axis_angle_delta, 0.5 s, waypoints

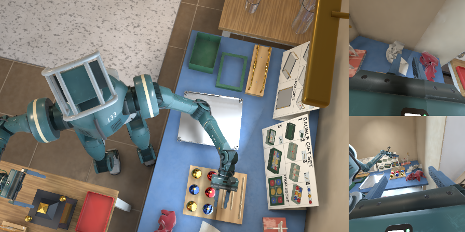R 311 -300 407, 48 88 -7, 88 -48 6, 110. L 536 410 278, 83 -38 -41, -41 -91 1, 30. Base. Camera 598 198 1802, -31 7 -95, 25 97 0

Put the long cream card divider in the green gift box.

right position: 0.0 0.0 0.0
left position: 0.7 11.7 -15.2; rotation: 0.43 0.90 -0.05 23.0; gripper: 2.6
base: 0.0 0.0 0.0
